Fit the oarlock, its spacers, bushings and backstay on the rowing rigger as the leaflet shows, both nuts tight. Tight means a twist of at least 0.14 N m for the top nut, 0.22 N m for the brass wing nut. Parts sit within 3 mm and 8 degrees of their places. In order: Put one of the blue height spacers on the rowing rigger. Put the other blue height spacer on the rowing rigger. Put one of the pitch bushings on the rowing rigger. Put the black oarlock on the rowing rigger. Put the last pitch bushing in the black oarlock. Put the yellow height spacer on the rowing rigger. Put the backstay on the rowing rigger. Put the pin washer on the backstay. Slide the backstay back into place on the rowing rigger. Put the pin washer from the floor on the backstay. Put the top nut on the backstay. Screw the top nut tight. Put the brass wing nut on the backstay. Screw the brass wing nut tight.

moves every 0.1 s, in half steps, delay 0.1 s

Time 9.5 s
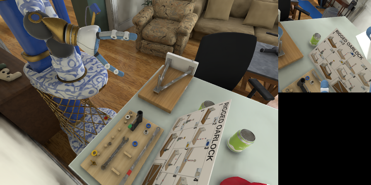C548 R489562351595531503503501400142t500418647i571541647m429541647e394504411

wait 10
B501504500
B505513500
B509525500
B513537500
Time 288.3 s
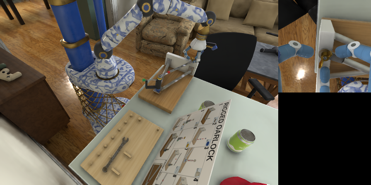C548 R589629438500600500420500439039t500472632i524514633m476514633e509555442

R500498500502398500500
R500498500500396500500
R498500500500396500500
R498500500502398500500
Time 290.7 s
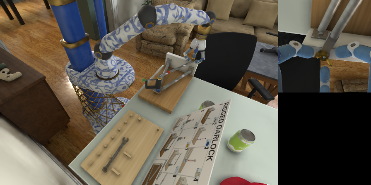C548 R589629437500600501428500570032t500476633i521512633m479512633e511560416

R500500500500454500500t500504500i489494499m511493499
Rt500498498i498499497m502499497
Rt500507495i490494492m511494492
Rt500514492i485491487m517491485
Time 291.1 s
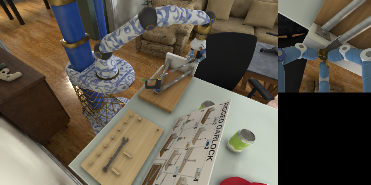C548 R589629438500600500416500554017t500480631i512507630m486507631e511561415

Rt500516491i482489485m520489483
Rt500511493i488493491m517493487
Rt500511494i488494493m514496492
hold
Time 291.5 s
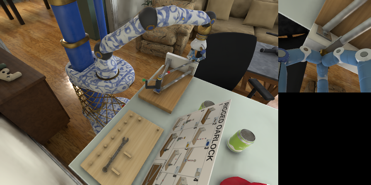C548 R589630438500600500416500554000t500488629i505501626m493500626e511561416

Rt500511494
Rt500511494i489495492m514496491
Rt500509496i491496495m512497494
R496500499500520500500t500512493i487494490m515495489
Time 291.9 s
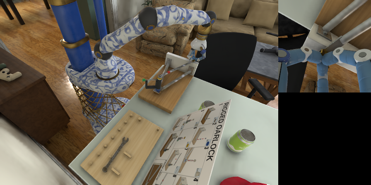C548 R590629437500600500416500554000t500489630i505501628m493500629e511561416

R496502499498564500500t500513491i485493487m517494486
R496502501498596502500t500514490i484492486m518493485
R494502501500606502500t500514490
R494502501500606500500t500498502i502502504m500504503
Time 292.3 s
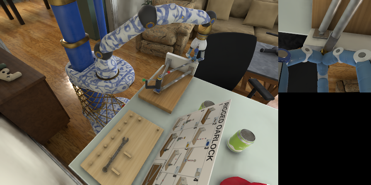C548 R590629437500600500453500588000t500490631i504501629m494500629e511560418

R494502501498608500500t500500501i501501502m501503502
R495504503498588502500t500506497i493497496m509499496
R497506503500544502500t500513490i485493487m516494487
Rt500516488i482491483m519492483
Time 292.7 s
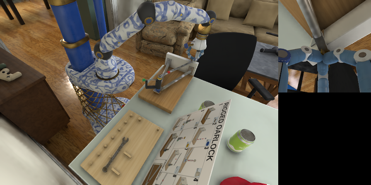C548 R589629437500600500521500598000t500489632i505502630m493500630e510557422

R497504505500502500500i483491484
R497504505m519492484
hold
R497504505500520502500t500499501i499500503m503502503
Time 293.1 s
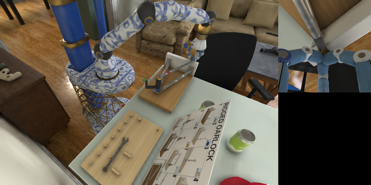C548 R589629437501600500521500598000t500490632i504502630m493500630e510557422

R497504505500560502500t500505497i495498497m506500497e501500504
R497506505500590500500t500511492i488494490m514496490
R497508505498600500500t500516487i482491482m519492482
R499506504498602502500t500516488m519492483
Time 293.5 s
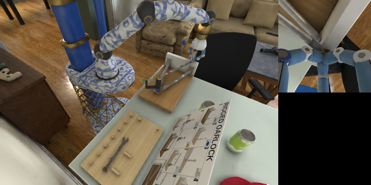C548 R589629437501600500572500570000t500489632i504502630m493501630e509556424

R499506504500602502500i482490483
R499506504500582500500
R501506506500542500500t500499501i501501503m501503503
Rt500502499i498499500m504501500
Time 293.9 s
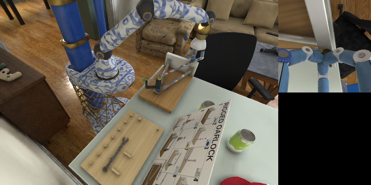C548 R589629437500600500598500521000t500490632i504502630m494501631e509555427

Rt500509494i490495493m511497493
Rt500515489i483491485m518493485
R501508506500520500500t500516487i482490482m520492482
R501506506500562500500
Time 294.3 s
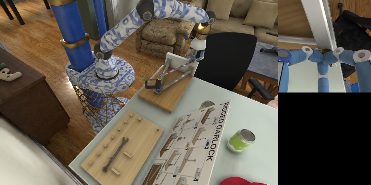C548 R589628437501600500599499514000t500490632i504502630m494500631e509555428

R501506506500594502500t500516488i482490483
R504506507498604502500
R506506507498586500500
R506506507500546500500
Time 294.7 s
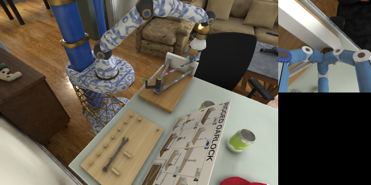C548 R588628437500600500589500454000t500490632i504502630m494500631e509555430

hold
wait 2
Rt500510492i489494489m513496488
Rt500496498i504503498m497505498
Rt500485501i517511502m485512502
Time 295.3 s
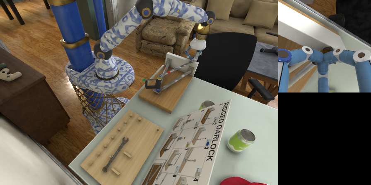C548 R588628437500600500583500444000t500490632i504502630m494500631e508554431

Rt500482502i519512503m483513503
Rt500481503i518512505
Rt500485502i512508503m492505501
Rt500496500i504503501
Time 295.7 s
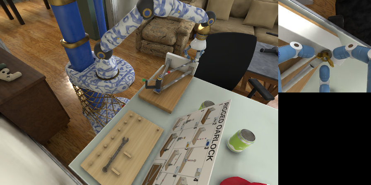C548 R589629438500600500583500444040t500469633i523514633m477513633e509555432

Rt500502500i501500500
Rt500505500i499499500
hold
hold
